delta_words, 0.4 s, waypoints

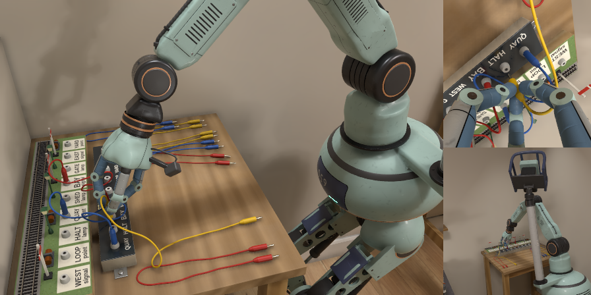R -206 517 588, -36 88 -30, -66 -47 -59, 6, tips 0 -10 145, 11 5 147, -10 4 146. Base. Camera 612, 0 55 83, 100 0 0

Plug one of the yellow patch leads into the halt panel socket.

R right 2 down 9 tipaway 0 close 6t500508496i485493491m514493492 B500500500
